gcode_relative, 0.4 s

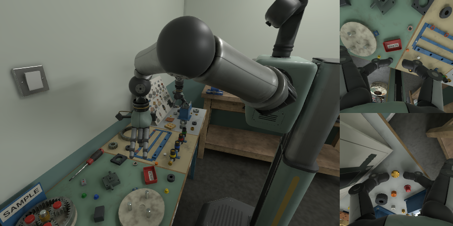R 680 -423 1, 0 -1 -100, -46 -89 1, 28, tips 0 -24 129, 23 102 130, 0 22 130, -23 102 130. L 466 362 171, -1 1 -100, 47 -88 -1, 22, tips 0 21 129, 23 -102 129, 0 -19 131, -23 -102 130. Base. Camera 120 790 553, 43 -80 -42, -88 -48 3

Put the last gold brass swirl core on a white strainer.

T1 G91 G1 X0.0 Y0.0 Z0.0 A0.0 B0.0 C0.0 S18.1
T1 M100 (thumb) 0.0 4.9 -0.9
T1 M100 (middle) 0.0 -5.1 -0.1
